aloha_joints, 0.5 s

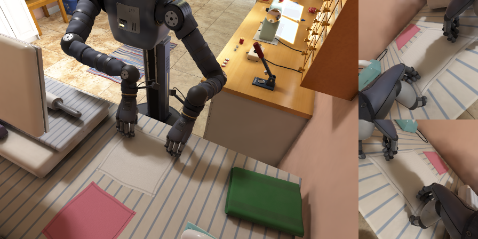R joints 72 -16 -92 70 41 -75 72, 480 240 17, -6 -2 -100, 94 34 -6, 50, tips 15 15 124, 21 80 125, 4 80 125, -12 80 122, -28 82 109. L joints 3 44 15 106 52 -81 -10, 475 436 17, -6 2 -100, -98 20 6, 50, tips 15 -14 124, 21 -79 125, 4 -79 125, -12 -80 122, -27 -82 109. Torso joints 653. Camera 956 652 723, -63 -27 -73, -44 90 4
[0.048, 0.769, 0.261, 1.847, 0.912, -1.421, -0.178, 0.52, 0.015, -0.014, 0.124, 0.021, -0.079, 0.125, 0.004, -0.079, 0.125, -0.012, -0.080, 0.122, -0.027, -0.082, 0.109, 1.258, -0.283, -1.601, 1.227, 0.718, -1.315, 1.262, 0.52, 0.015, 0.015, 0.124, 0.021, 0.080, 0.125, 0.004, 0.080, 0.125, -0.012, 0.080, 0.122, -0.028, 0.082, 0.109, 0.653]

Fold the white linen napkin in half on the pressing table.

[0.013, 0.772, 0.289, 1.877, 0.924, -1.433, -0.173, 0.53, 0.015, -0.014, 0.124, 0.021, -0.079, 0.126, 0.004, -0.080, 0.126, -0.012, -0.080, 0.122, -0.027, -0.082, 0.109, 1.253, -0.278, -1.602, 1.268, 0.714, -1.345, 1.284, 0.52, 0.015, 0.014, 0.124, 0.021, 0.079, 0.125, 0.004, 0.079, 0.126, -0.012, 0.080, 0.122, -0.028, 0.082, 0.109, 0.652]
